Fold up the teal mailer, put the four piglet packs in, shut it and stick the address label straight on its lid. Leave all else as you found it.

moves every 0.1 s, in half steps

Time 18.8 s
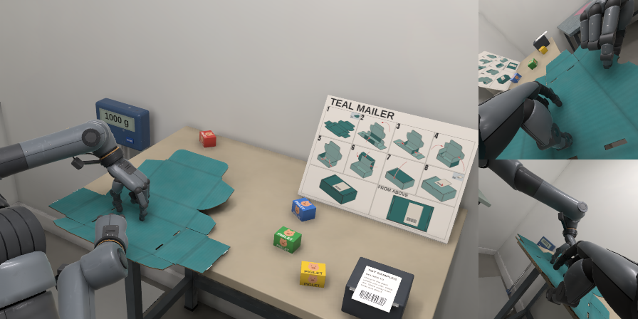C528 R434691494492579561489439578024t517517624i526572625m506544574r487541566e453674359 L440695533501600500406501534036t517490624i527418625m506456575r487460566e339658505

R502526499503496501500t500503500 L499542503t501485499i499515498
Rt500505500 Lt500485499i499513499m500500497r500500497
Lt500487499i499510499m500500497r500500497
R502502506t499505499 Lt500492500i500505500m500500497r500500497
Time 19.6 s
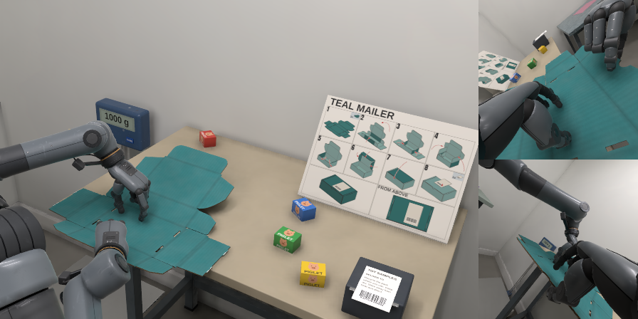C528 R434693494491578561488438578022t517520624i526572625m506544574r487541566e458671359 L441695533501600500406501535031t517487623i526422624m506456567r487459560e340658505

Re545478512 Li500498500m500500502r500500502
Re545476512 Li500498501m500500503r500500503
Rt499505500e543476514 Lm500500503
Re543474514 Lt500502501r500501502
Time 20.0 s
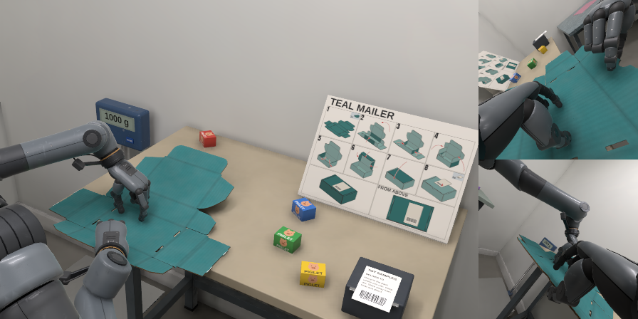C528 R433693494491578561488438578021t517520624i526572625m506544574r487541566e466667361 L440695533501600500406501535031t517486623i526421624m506456571r487459563e340658505

R504504505t499505499e544472516 Lm500500502r500501502
Re545468518
R506504506e546464522 Lm500500501
R506502506e549460525 Lt500502500m500500501r500500501
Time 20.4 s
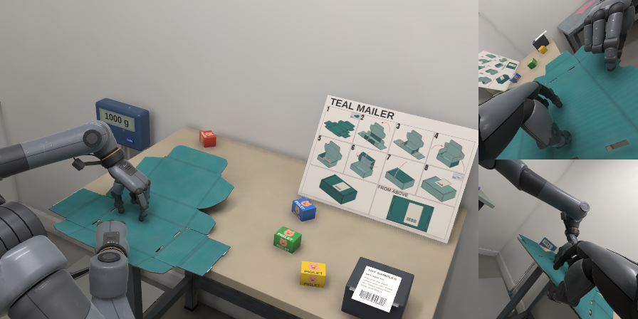C528 R433693494490578562488438577020t517521623i526572625m506544574r487541566e475660365 L441695533501600500406501535031t517486623i526421625m506456572r487460565e340658505

Re546462526 Li500497500
Rt499503500
hold
hold
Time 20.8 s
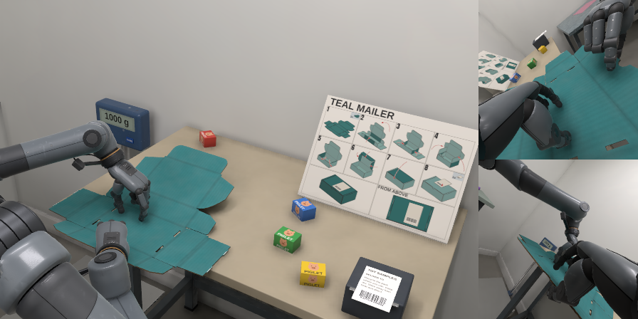C528 R433693494490578562488438577020t517521624i526572625m506544574r487541566e481656368 L440695533501600500406501535031t517486623i526421624m506456573r487460565e340658505

R505484513494522500500t499503500
R507468521489544498500
R513464523489552498500t500504499
R516460526493554498500
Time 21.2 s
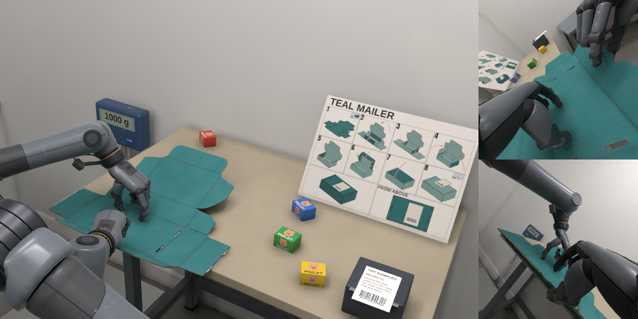C528 R435688496505581558508442581023t516518624i526572625m506544574r487541566e484656376 L441695533501600500406501535031t517486623i526421624m506456573r487460565e340658505

R520460531497556499500
R524464538499556498500t501507499e449568571
R529472545499556498500t501509499e443560584
R530484549499556498500e438552593
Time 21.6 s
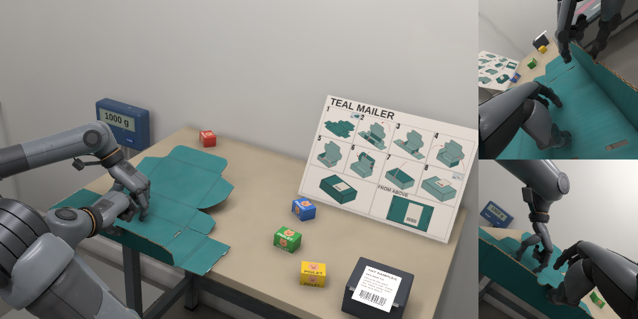C528 R441680503530582549543442569025t516517624i526572625m506544574r487541566e473670390 L440695533501600500406501535031t517486623i526421624m506456573r487460565e340658505

R532498548499554498500t501510499
R532508548497552499500t501510499
R528520541497542499500
R523530534498532501500t501508499
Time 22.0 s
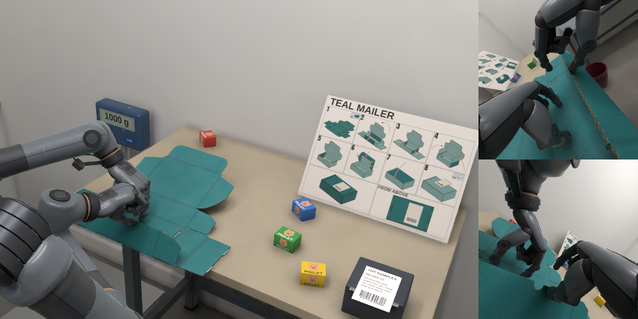C528 R446681510544582537562442553020t516521624i526572625m506544574r487541566e461677407 L440695533501600500406501535031t517486623i527421624m506456573r487460565e340658505

R520534527498522501500
R515532518498514501500
R503510501494494502500t502505499
R496492489493472505500t503503499e538490465
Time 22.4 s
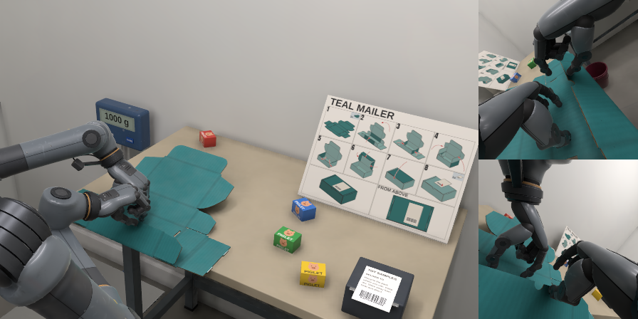C528 R447683512544583534566444551016t516525623i526572625m506544574r487541566e458678410 L440695533501600500406501534031t517485623i527420624m506456573r487460565e340658505

R488484479495458504500t503501500
R480484469496450501500t503500500
R474494465496448501500
R476502462496448501500t501497501i500502500
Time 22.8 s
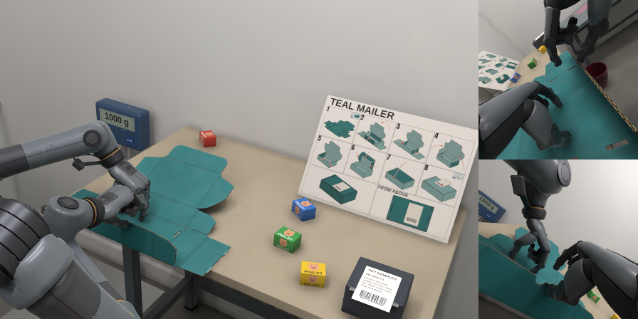C528 R442679505529584546544446572017t518525623i526572625m506544574r487541566e470673396 L440695533501600500406501535031t517486623i527421624m506456573r487460565e340658505

R491502457497452503500t500495501e566442412
R507498455495458504500t500495501
R509500473496474501500t499496500
R504502494498490501500
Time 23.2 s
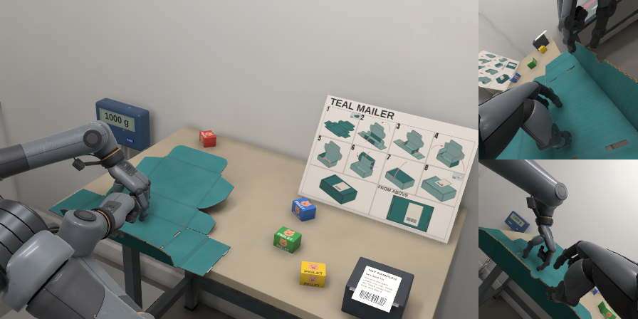C528 R442678497516585551525447581023t518519624i526574625m506544574r487541566e481661380 L441695533501600500406501535031t517487623i526421624m506456573r487460565e340658505

Rt499499500
R502504506
Rt499500500
hold
R504504505
